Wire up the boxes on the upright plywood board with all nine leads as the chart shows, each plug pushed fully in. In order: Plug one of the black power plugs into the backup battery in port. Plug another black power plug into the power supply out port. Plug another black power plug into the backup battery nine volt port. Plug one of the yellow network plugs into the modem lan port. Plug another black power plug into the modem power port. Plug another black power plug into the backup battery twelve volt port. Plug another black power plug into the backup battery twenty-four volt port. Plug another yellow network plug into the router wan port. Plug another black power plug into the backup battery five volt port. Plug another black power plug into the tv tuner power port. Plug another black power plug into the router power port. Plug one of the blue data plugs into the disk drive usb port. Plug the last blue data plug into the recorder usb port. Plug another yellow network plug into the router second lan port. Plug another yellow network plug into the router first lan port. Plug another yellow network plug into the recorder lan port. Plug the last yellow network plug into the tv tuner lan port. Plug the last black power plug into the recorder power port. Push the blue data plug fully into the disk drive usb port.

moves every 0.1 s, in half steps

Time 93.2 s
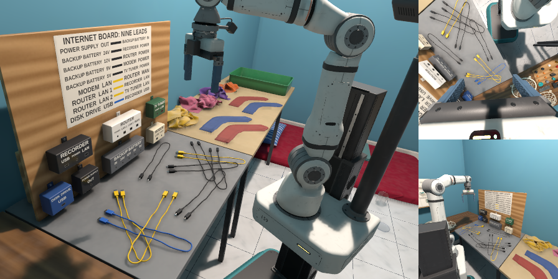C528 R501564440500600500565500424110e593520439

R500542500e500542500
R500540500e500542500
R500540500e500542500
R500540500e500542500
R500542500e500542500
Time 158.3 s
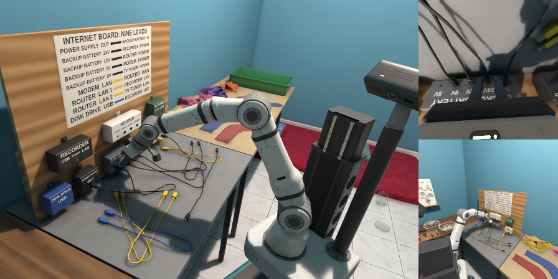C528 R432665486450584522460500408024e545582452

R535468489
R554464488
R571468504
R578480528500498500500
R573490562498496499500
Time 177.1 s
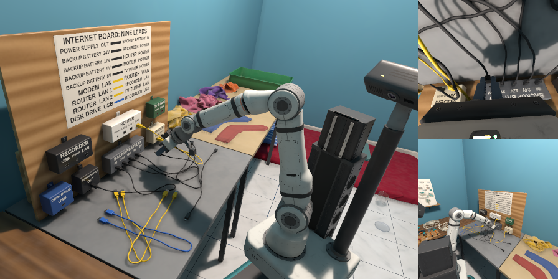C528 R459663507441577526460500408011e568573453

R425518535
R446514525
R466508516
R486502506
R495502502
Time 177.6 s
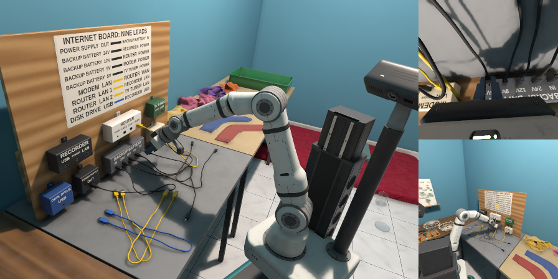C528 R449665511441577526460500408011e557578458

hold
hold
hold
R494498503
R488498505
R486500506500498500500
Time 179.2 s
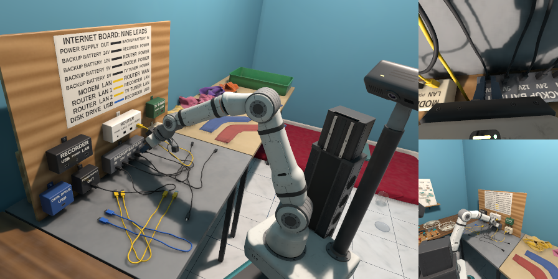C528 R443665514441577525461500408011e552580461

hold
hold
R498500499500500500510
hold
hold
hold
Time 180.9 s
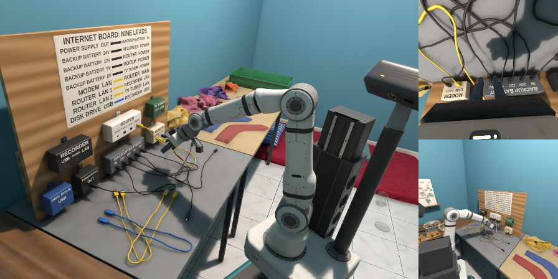C528 R471655503441576528457500410021e576571448

R598474487499522497500
R592470511497534496500
R583472540497548494500
R567478565495558493500
R552488585494564494500
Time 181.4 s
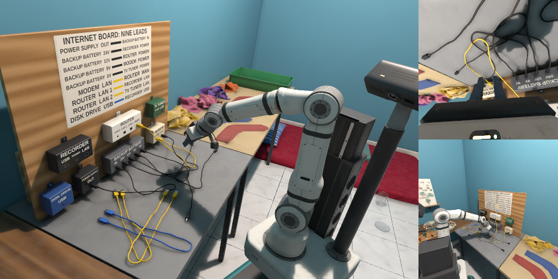C528 R493649512459579545425499433021e591569440

R537500597496568495500
R527512603496568495500
R516522606496564495500
R508532604495560497500
R497544598496552498500
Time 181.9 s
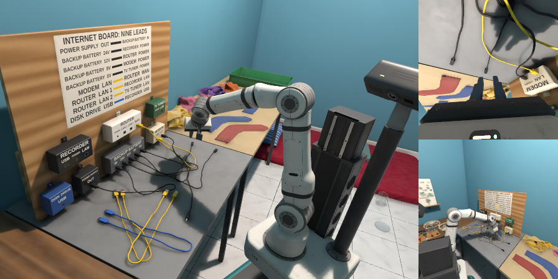C528 R498654538491583555401500485021e575571453

R490552590498544499500
R488550573498534499500
R490536552500524500500
R495520531500512500500
R498508512500504500500
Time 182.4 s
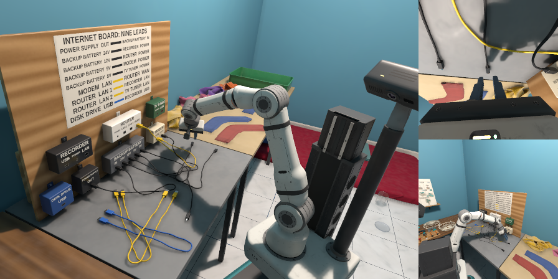C528 R495664553504584554400500508021e560579467

hold
hold
hold
hold
R501514507
R501532514
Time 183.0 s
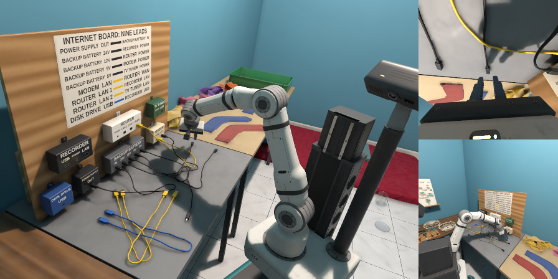C528 R496666554505584554400500508021e559579468

R502546522
R504550522
R503540520502498501500
R502526513
R502510505
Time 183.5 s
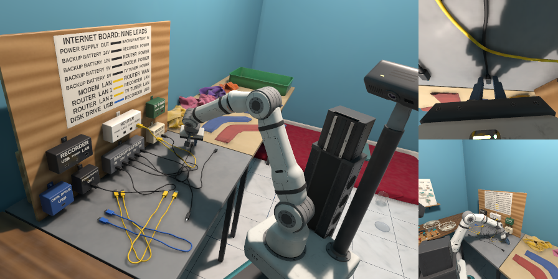C528 R496676558504584555400500507021e555583473

hold
R500500500
hold
R500500500500500500479
hold
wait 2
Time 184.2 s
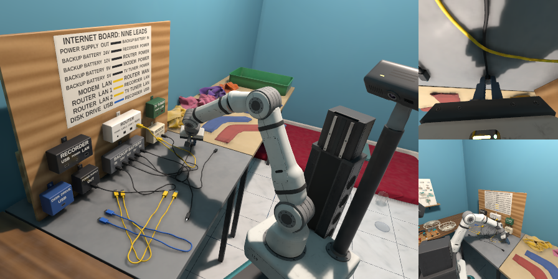C528 R496676558504584555400500507011e555583473

hold
hold
R500488500
R498470499
R498442499500498500500
R493422496500492500500
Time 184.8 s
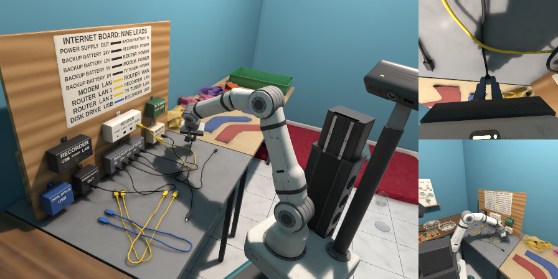C528 R496667558503584555400500506011e557581471

R484416487500478500500
R471420478498462499500
R461428470498446499500
R454436464499436502500
R451440460499432502500
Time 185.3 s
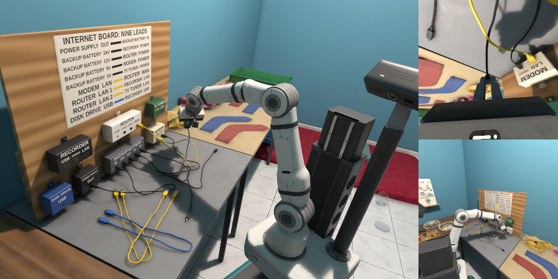C528 R487648550479584550407500462011e566576463

R450442462498432499500
R450442462498432499500
R450444462498432499500
R448446465499436502500
R446458473499442502500
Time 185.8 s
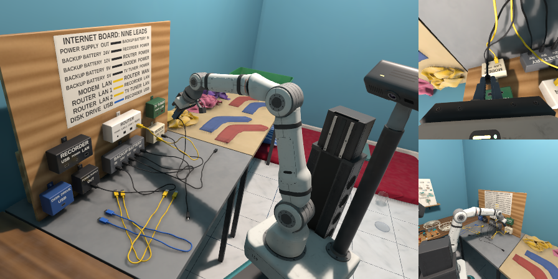C528 R473633540455584529446500416011e569574461

R445480489500458500500
R446500503500474500500
R459510510
R475510509
R488506505500500500500
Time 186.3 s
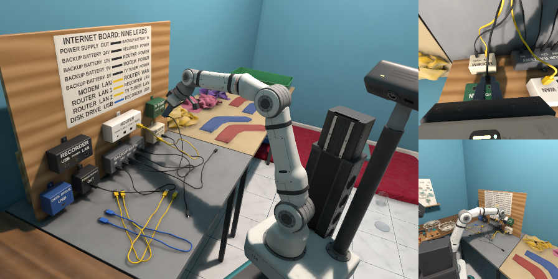C528 R462633541451584521460500408011e561578468

hold
R500500500
hold
hold
R493498505501500503500
R485498508
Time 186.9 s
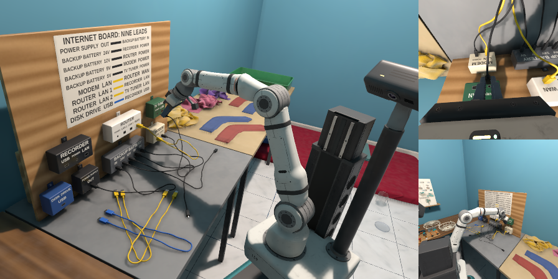C528 R461633542450584521460500408011e561579468

R483500507
R486500506
R485498508
R483500507
R481500510
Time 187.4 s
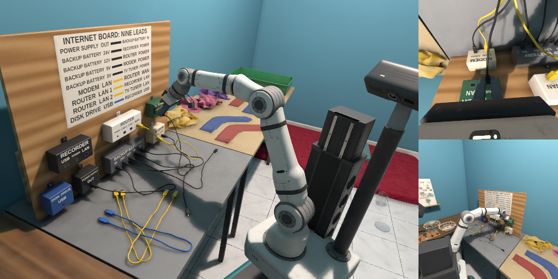C528 R458633543451584521461500408011e557581471

R479500509
R482500508
R487500507503500504500
R494500503
R499500502
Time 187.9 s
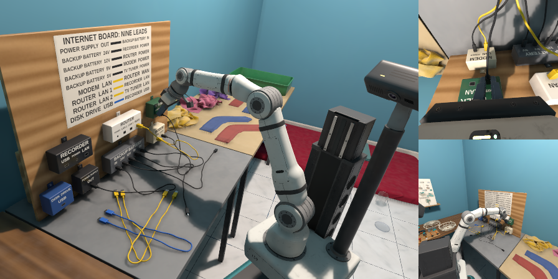C528 R456633544450584521461500408011e556582472

hold
hold
R499500502500500500510
hold
hold
R500500500
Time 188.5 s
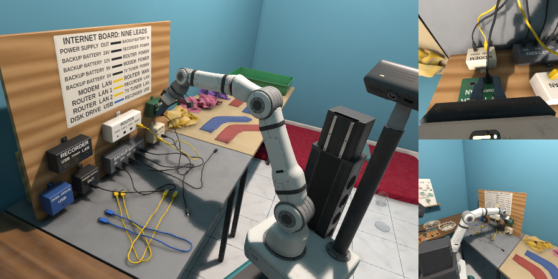C528 R456633544450584521461500408021e556582471

hold
hold
R501498498
R506490497
R514480494
R536468488500504500500
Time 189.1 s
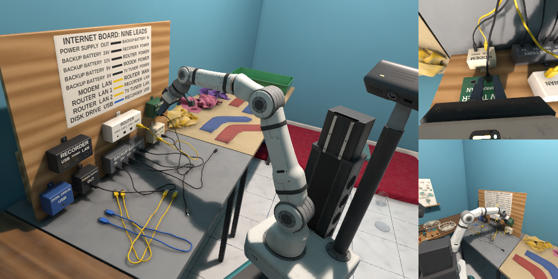C528 R459630543450584521460500408021e557581470

R558462481500512500500
R578472481500528500500
R590494485500544500500
R592520493500558500500
R591540499501568498500
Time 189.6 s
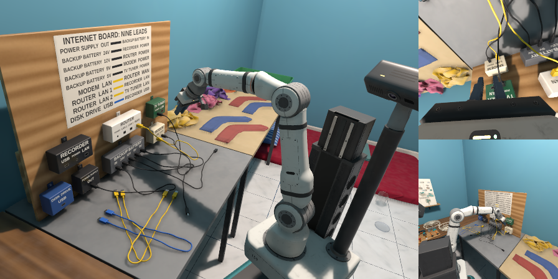C528 R481628539461583538430499429021e572573458

R586558501499572497500
R586564501500572500500
R585568502501572498500
R585570502499572497500
R585572502498572499500
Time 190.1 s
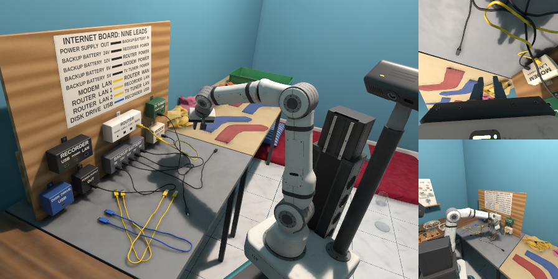C528 R504646540493584554401499488021e577571452

R585572502500572500500
R580570502501568498500
R572566502501562498500
R554550502500546500500
R534534500498528499500
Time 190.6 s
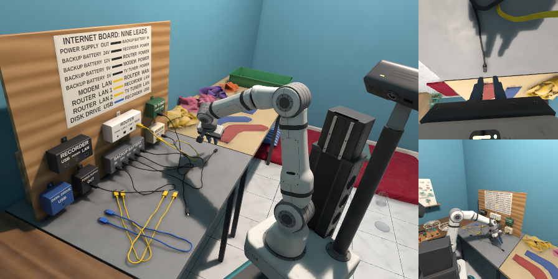C528 R522662541521584550408499540021e573572457

R516516500498512499500
hold
hold
hold
hold
R503516506500502500500
